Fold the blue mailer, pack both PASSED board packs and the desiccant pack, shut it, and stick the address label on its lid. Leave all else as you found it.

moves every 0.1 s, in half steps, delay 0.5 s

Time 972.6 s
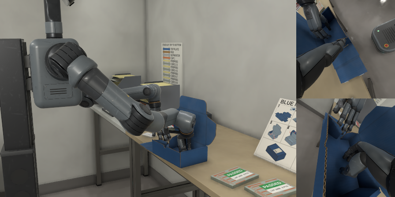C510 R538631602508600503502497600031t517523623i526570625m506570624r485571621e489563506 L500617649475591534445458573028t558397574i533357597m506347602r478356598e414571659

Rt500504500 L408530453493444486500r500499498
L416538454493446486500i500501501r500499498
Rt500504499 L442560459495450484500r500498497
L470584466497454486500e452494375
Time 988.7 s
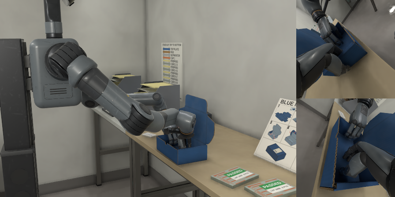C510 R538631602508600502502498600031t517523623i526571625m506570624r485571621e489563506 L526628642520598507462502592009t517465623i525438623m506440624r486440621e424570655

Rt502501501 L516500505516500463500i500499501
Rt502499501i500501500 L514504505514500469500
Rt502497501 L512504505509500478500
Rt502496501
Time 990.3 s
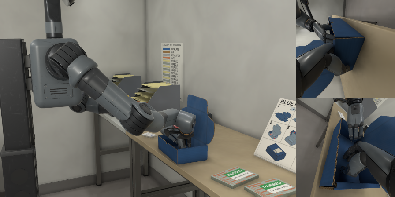C510 R538631603509600504501496600026t516528622i526571625m506570624r485571621e489563506 L535626646569568525466500594009t517464623i525436624m506440624r486441620e408576654

Rt504485501
hold
Rt504484501 L504506500t500494498i500502499m500503499
Rt504484502 L502512500t501490497i500504499m500504499r500501500
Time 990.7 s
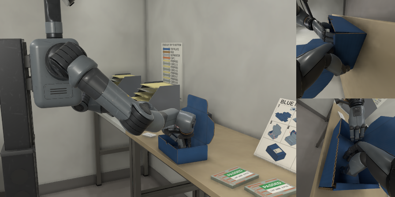C510 R538631604509600504501496600027t516527623i526571625m506570624r485571621e489563506 L537626646569568525466500594009t517464623i525436624m506440624r486441620e411575654

L502520500
Rt504484502 L502528498r500502499
Rt505483502 L502532498r500503499
L500536498500500500500
L500540500500500496500t503489497m500503499r500501500
L498544500502502494500
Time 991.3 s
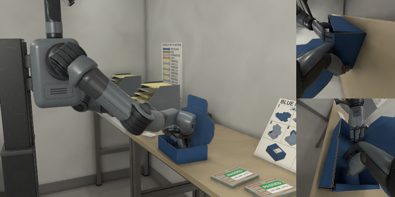C510 R538631604509600504501496600029t516525623i526571625m506570624r485571621e489563506 L537627647569568525466500594007t516463622i525439623m506440624r486440621e411575654

L498548500504502492500
Rt503491501 L498550500507502488500e485514483
Rt502493501 L496550500507502486500
Rt502494501
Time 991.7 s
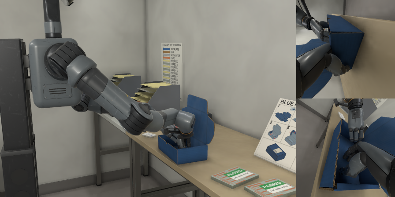C510 R538631603509600504501496600034t517521624i526571625m506570624r485571621e489563506 L537628646570567525466500594007t515464623i525440623m506441624r486441620e412575654

Rt501496500
Rt501497500
Rt500498500
Rt500499500 L498546498t503482493i500505498m500505498r500502499
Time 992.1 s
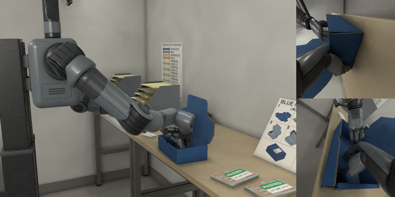C510 R537631603509600504501496600037t518517624i526571625m506570624r485571621e489563506 L537627646571565527465500594007t516464623i525440623m506441624r486441621e411576652

Rt499500500 L498536498498504492500t504476490i499508497m500507497r500503499
Rt499501501 L500526498498504496500
Rt499502501 L500514498500506496500t505475490i499508497m500508497
Rt498504501 L498506498500504498500
Rt497505500 L500502498498502502500
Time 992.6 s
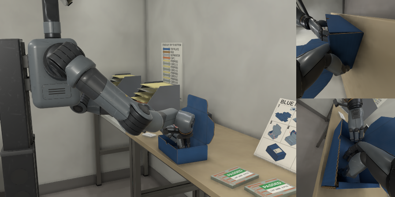C510 R537631603509600503501497600037t519517624i526571625m506570624r485571621e489563506 L537627646571565528465499594007t516464623i525440623m506441624r486441621e411577652

Rt497507499 L500498496498502502500
Rt496508499 L500498496
Rt496509499 L502498496
Rt495510499 L502498496
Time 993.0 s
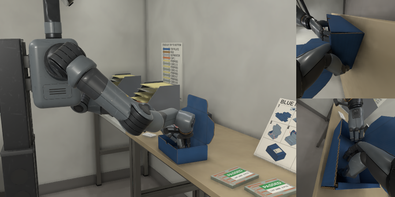C510 R538631603508600503502497600037t519517624i526571625m506570624r485571621e489563506 L537628646570567526465500594005t515463623i525441623m506441624r486441621e411576653

Rt495511499
Rt495512498
Rt495513498 L504500496
Rt495513498
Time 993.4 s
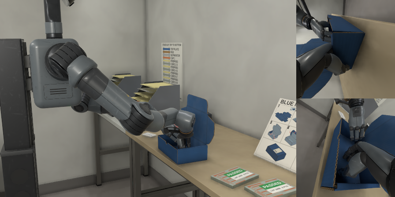C510 R538631603508600502502498600037t519517624i526571625m506570624r485571621e489563506 L536627647568569525466499594004t516462623i525441623m506441624r486441621e411576653

Rt494514498
L504504498
Rt496513498 L502510498
L502516498
L502520498
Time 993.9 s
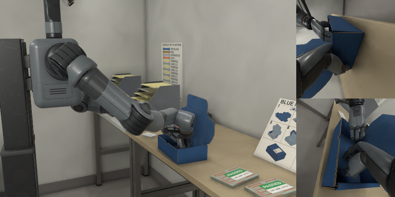C510 R537631602507600502502498600035t519519624i526571625m506570624r485571621e489563506 L536627647568568526466499594004t516462623i525441623m506441624r486441621e411576653

Rt502504500 L500526498
Rt502501500 L500534498500502498500
Rt503498501 L500538498500502496500
Rt504497501 L500542500502502494500
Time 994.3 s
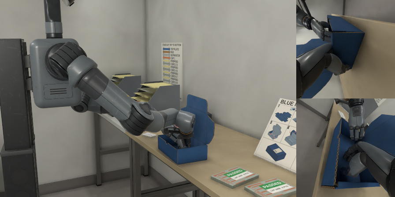C510 R538631602508600502502498600029t514525623i526571625m506570624r485571621e489563506 L536627647568568525466499594004t516462623i525441623m506441624r486441621e411576653

Rt504495501 L500544500502502494500
Rt505493502i500500501 L500544500502504494500
Rt506492502
Rt507491503i500500501
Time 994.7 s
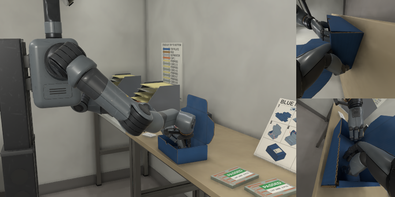C510 R538631602509600504501496600023t512531622i526571624m506570624r485571621e489563506 L536628647569567526465500594004t515462623i525441623m506441624r486441621e411576653

Rt508490502
R500520498t507489502i500501500 L500538500502504494500
R500508498t507489502 L498528502500502496500
R502486498t506489502 L496520502500502498500
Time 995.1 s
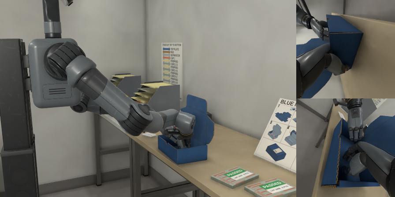C510 R538631603509599505501495600023t512531622i526570624m506570624r485571621e489563506 L536628647570566526465500594004t514462623i525441623m506441624r486441621e411576653

R504458498 L496510502500504498500
R508428500502510500500t498499500 L498506502500502498500
R512410497502530500500t495504499 L502506502
R517410481500532500500t495505499 L506506502500496496500
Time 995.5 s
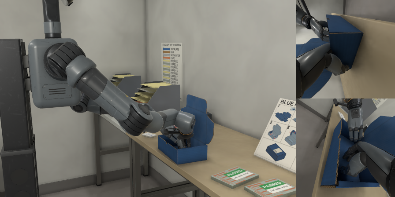C510 R538631603509600504501496600027t517527623i526570625m506570624r485571621e489563506 L536628647570567526465500594004t514462623i525441623m506441624r486441621e411576653

R524420457500514500500t497504499 L510506504500494498500
R527442433500498502500 L514506507500494498500
R526466415500492502500 L514506507500494498500
R520486413t500501500 L512506505500494500500
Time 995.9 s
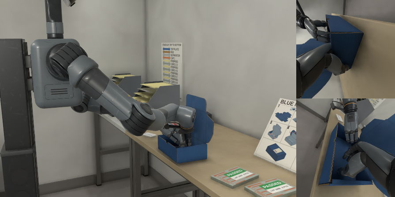C510 R538622602508600504504496600037t522517625i526571625m506570624r485571621e490562502 L536628647569568526465500594004t514461622i525441623m506441625r486441621e410576653

R516496421500494500500 L508506504500494500500
R513500445 L506506504
R507502474
R502504496
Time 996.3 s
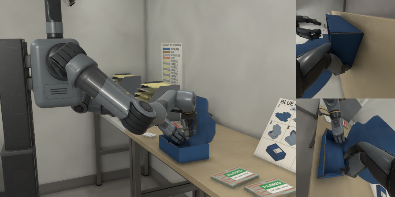C510 R543605593508600503517495598032t517522623i526571625m506570624r485571621e491558492 L538628648568567528462500592004t514461622i525440623m506440625r486440621e411577652

Lt505478490
hold
hold
hold
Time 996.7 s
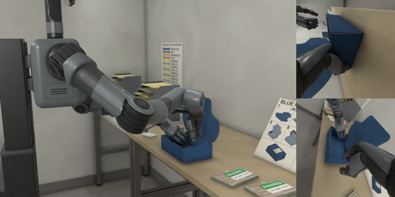C510 R546603577508600504513495599031t517523623i526571625m506570624r485571621e488554480 L540628649567567531459500591004t514461622i525440623m506440625r486440621e413577651

hold
hold
R500502500 Lt502489496i500504499m500505498r500502499
Lt500501500i500501500m500501500r500501500
Li500499500m500499500r500499500
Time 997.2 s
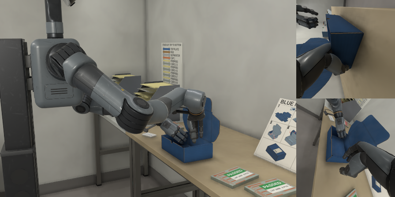C510 R546603576508600504513495599031t517523623i526571625m506570624r485571621e488553480 L540628649567567531459500591004t514461622i525440623m506440625r486440621e413577651

Lt500501500i500498500m500498500r500498500
Lt500501500i500497500m500497500r500497500
Lt500502500i500497500m500497500r500497500
L498504502t502510500i501493501m500494500r499494500
hold
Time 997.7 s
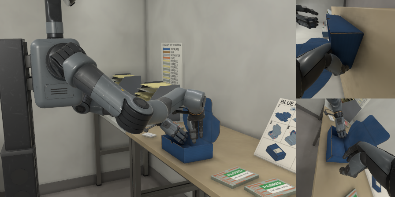C510 R546603576508600504513495599031t517523623i526571625m506570624r485571621e488553480 L540628649567567531459500591006t514463623i525440623m506440625r486440621e413577651

Lt502508501i500496501
Li500500501
Lt501501501
L498502502
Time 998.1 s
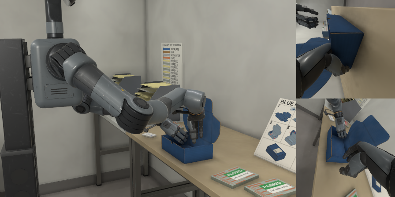C510 R546603576508600504513495599031t517523623i526571625m506570624r485571621e488553480 L540628649567568531458500591010t514464623i525437623m506437625r486437621e413577651

L498500502
L500498500
L500498500
hold
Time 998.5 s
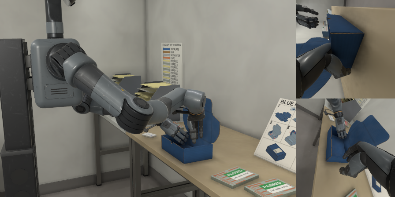C510 R546603576508600504513495599031t517523623i526571625m506570624r485571621e488553480 L540628649567567531458500591025t516474623i525432625m506432625r486432621e413577651

hold
hold
hold
L498500500
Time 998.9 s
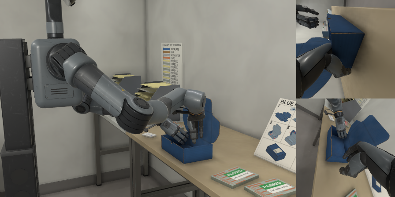C510 R546603576508600504513495599031t517523623i526571625m506570624r485571621e488553480 L540627649567567531458500591025t516474624i525433625m506432625r486432621e413577651

L496498498
L496498498
R500500500
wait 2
R501502482498494500500t500496500i500504499m500504500r500504500 L492478496496500508500t500503500i500497500m500497500r500497500
R504504464498488502500t500491500i501509499m500510500r499509500 L486454491491500518500t500509500i501491500m500492500r499491500
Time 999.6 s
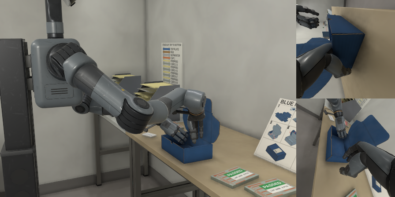C510 R546603576508600504513495599031t517523623i526571625m506570624r485571621e488553480 L540627649567567531458500591025t516474624i525433625m506432625r486432621e412577651

R504504450500486502500t500485500i501514500m500514500r499514500 L483436489489500523500t500511500i501489500m500490500r499490500e505490514
R505504444500484502500t500483500i502517500m500516500r498517500 L478428493487498529500i501492500
R503506442498482502500t500482500i502518500m500517500r499516500 L474424509482492533500
R505506444498482502500t500485500i502517500m500518500r498517500 L471434529478486533500
R505508442498482502500t500486499i501512500m500517500r499513500 L475456553477474527500
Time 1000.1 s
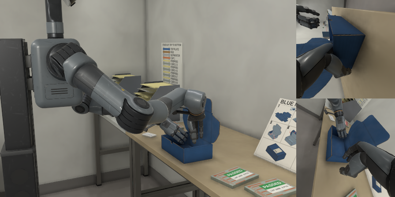C510 R547603575508600503511496599032t517522623i526571625m506571624r485571621e488553479 L539626648566569530458500591026t516474624i525432625m506432625r486432621e412577651

R505506442498482502500t500488498 L484478571479462519500
R505506442498482502500i501505499m500506500r499507500 L490496580481456513500
R505504442498482502500 L492502580483454511500
R505506442496482504500 L494504580486452509500
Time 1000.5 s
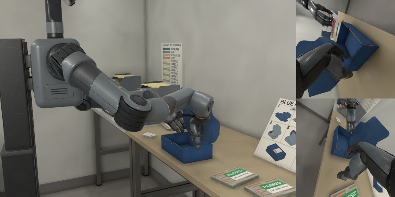C510 R547604563506600503499497600069t517504624i528590625m506590625r484590621e487550474 L533611647549584524456500590046t516485624i526422625m506422625r485422621e413574656

R505506442496482502500e502484490 L496502584486452507500
R505506444498482502500 L496502582486454507500
R505506442498482502500 L494504582486454509500
R505506442498482502500 L494504582486452509500
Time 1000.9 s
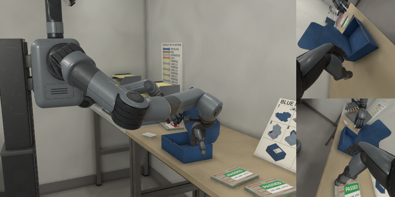C510 R548606552505600503487498599096t517489622i529603625m506606625r482603621e486548470 L529605659532593519438505578047t516485624i526422625m506422625r485422621e414571659

R505506442498482504500 L494502580486454507500
R505506442498482502500 L494504582486454507500
R505506446498484502500 L496504582486454507500
R504506452498486502500 L494504580488454507500
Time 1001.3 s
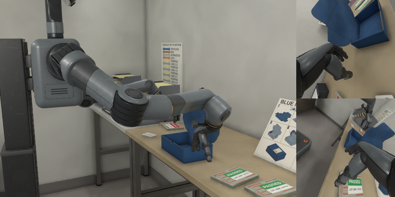C510 R549607538503600502472499596096t517487622i529604624m506607625r482607621e485545467 L527606679517597516412508547047t516485624i526422625m506422625r485422621e415570660

R504502462498488502500 L495502570488460507500
R501502476498492502500 L496502544494476506500
L499500514498492502500
hold
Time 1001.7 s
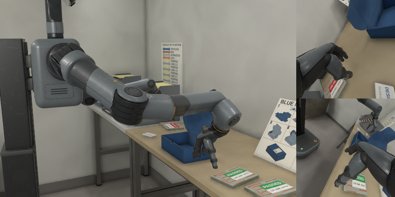C510 R550608525501600501459500591096t517487622i529604624m506607625r482607621e485544467 L526607697506600508401505512047t516485624i526422625m506422625r485422621e419568661

hold
L498500498502500500500
L500500500
R500498500
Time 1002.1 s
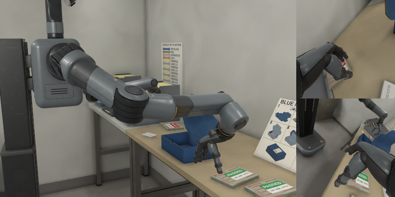C510 R551609517500600500451500587096t517487622i529604624m506607625r482607621e486543467 L525608711500600499401500484047t516485624i526422625m506422625r485422621e425563663

hold
hold
hold
hold
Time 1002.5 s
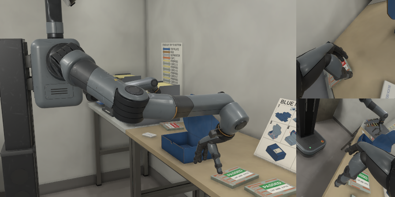C510 R551609517500600500451500587096t517487622i529604624m506607625r482607621e486543467 L525608711500600500401500483047t516485624i526422625m506422625r485422621e425564663

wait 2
B501500501
B510500505
B524500512
B538501519
R510506506 B547501524
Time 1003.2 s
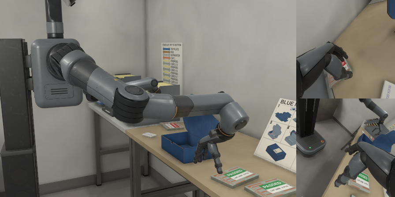C510 R551609517500600500451500587096t517487622i529604624m506607625r482607621e486543467 L525608711500600500401500483047t516485624i526422625m506422625r485422621e425564663

R508504508 L506508506 B550501525
B546501522
B537501518
R492496494 L494494496 B522500510
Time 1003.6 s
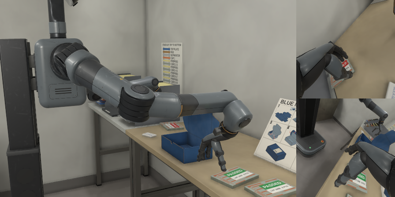C510 R557608521500600500449500586096t517487622i529604624m506607625r482607621e492543470 L527607715500600500402500481047t516485624i526422625m506422625r485422621e428564665

hold
hold
hold
L498498498
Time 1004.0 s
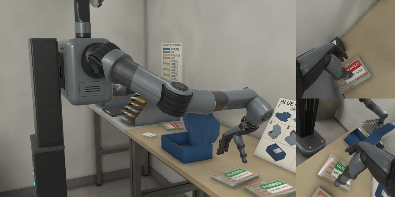C510 R580609542499600499443500582096t517487622i529604624m506607625r482607621e517543484 L536609733499600500403499474047t516485624i526422625m506422625r485422621e439564674

hold
hold
hold
hold
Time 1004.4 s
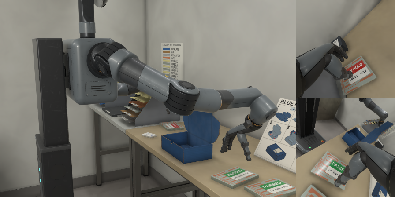C510 R582609544500600500442500581096t517487622i529604624m506607625r482607621e524543488 L536608735500600500404500473047t516485624i526422625m506422625r485422621e442564676

hold
hold
hold
hold
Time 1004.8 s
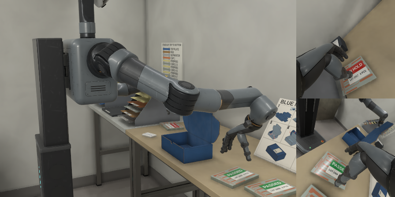C510 R583609544500600500442500581096t517487622i529604624m506607625r482607621e524543488 L537608735500600500404500473047t516485624i526422625m506422625r485422621e442564676

hold
hold
hold
hold
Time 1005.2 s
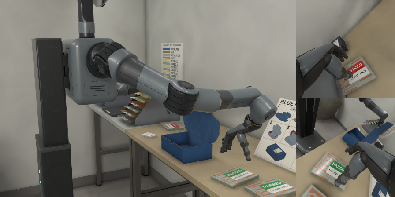C510 R582609544500600500442500581096t517487622i529604624m506607625r482607621e524543488 L537608735500600500404500473047t516485624i526422625m506422625r485422621e442564676

hold
Lt500503500i500495499m500498499
Lt500517500i502480497m500487499r499494500
Lt500535495i504463490m500473496r498479498
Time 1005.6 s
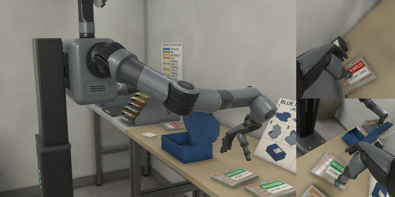C510 R582609544500600500442500581096t517487622i529604624m506607625r482607621e524543488 L537608735500600500404500473047t516485624i526422625m506422625r485422621e442564676

Lt500543487i505457484m500457488r497466493
Lt501533486m500461485r496458485
Lt501520487i502483489m500475487r497471487
Li501494495m500488492r498484491
Lr499492495
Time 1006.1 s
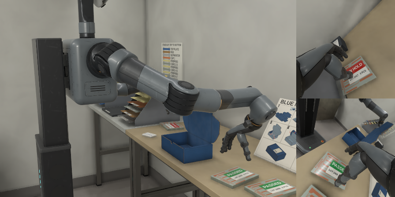C510 R582609544500600500442500581096t517487622i529604624m506607625r482607621e524543488 L537608735500600500404500473056t516489624i527415624m506418624r485421621e442564676

hold
hold
Lt500502497r500499499
Lt500499501i500501501m500501501r500502501
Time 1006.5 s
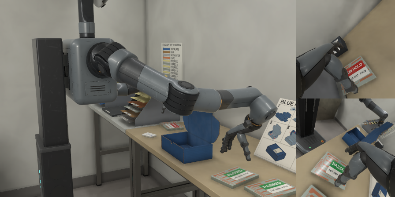C510 R583609544500600500442500581096t517487622i529604624m506607625r482607621e524543488 L537608735500600500404500473096t518523616i531374610m506376613r481382612e442564676

L498520500t500495503i499506506m500507506r501506505
L498546500t500495503i499510509m500511509r501508507
L498570500500498500500t500496502i499505504m500506504r500504504
L498580502t500496505i499505504m500505504r501505504
L498576500
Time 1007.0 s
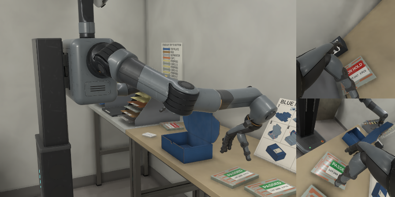C510 R582609544500600500442500581096t517487622i529604624m506607625r482607621e524543488 L537608735500600500404500473096t517536607i532370606m506369607r480370604e442564676

L498566498t499496504i501500500m500499500
L498550498t499495503i500504501m500502500
L500536500t500499500i500501500m500501500
L500522502t500499500i500503502m500502501
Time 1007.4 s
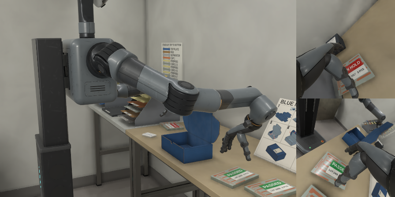C510 R582609544500600500442500581096t517487622i529604624m506607625r482607621e524543488 L536617735500600500404500473096t517532610i531378613m506377615r480376610e443565675

Lt500493503i500505503m500504502
Lt499485507i500509505m500506503
Lt500485507i500508504
Lt500491504i500503501m500505502
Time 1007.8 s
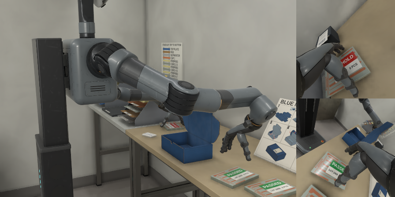C510 R583609544500600500442500581096t517487622i529604624m506607625r482607621e524543488 L536632735500600500404500472096t517527615i531380614m506378615r481379612e447565673

Lt500497501i500501500m500503502r501507505
Lt501493502i500505504m500509506r501513508
Lt501498501i500498499m500501501r500499499
Lt501500500i501497498
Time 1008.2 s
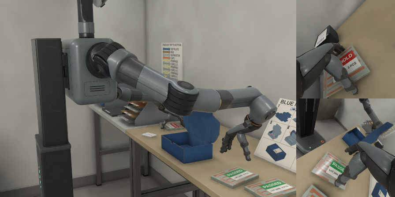C510 R582609544500600500442500581096t517487622i529604624m506607625r482607621e524543488 L536633735501600500404501472096t516524617i530385617m506379616r481380613e449564672

Lt500496501i500503502m500507504r501506503
Lt500496500i500504503
Lt500497500m500506504
Li500502501
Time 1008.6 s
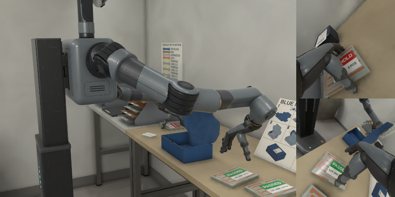C510 R582609544500600500442500581096t517487622i529604624m506607625r482607621e524543488 L536633735501600501404501472096t516522618i530387619m506382617r481385617e449564672

Lt501500500
hold
hold
hold
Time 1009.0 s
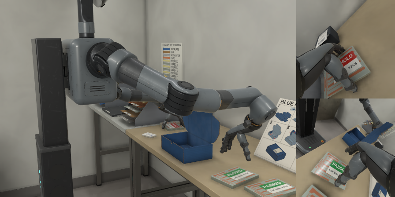C510 R582609544500600500442500581096t517487622i529604624m506607625r482607621e524543488 L537632735502600501404502472096t516520618i530388620m506383619r482390619e448565672

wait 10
L494512498t500498501
L494506498t500490504i500505502m500508503
Lt500481505i499511503m500511503
L496506498t500473506i499515504m500513504
L496506498m500512503r500506502
L496506500i499514504m500511503r500506502
L496506500t502478504i499515504
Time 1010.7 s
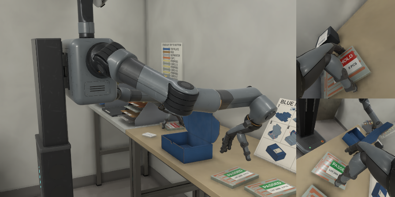C510 R582609544500600500442500581096t517487622i529604624m506607625r482607621e524543488 L537632735502600501404503472096t517520618i530389621m506383620r482393621e448565672

Li499515504r500507502
hold
L494506500
hold
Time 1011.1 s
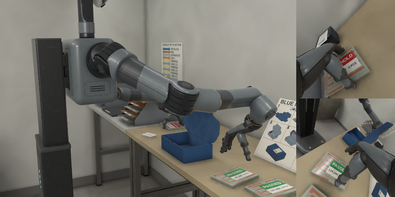C510 R582609544500600500442500581096t517487622i529604624m506607625r482607621e524543488 L537632735502600501404502472096t516514620i529392622m506387621r482392621e448565672

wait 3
L494504498i499517505m500508502r501508502
hold
L496502500
Lt499481503i499519505m500507502r501510502
L496504500
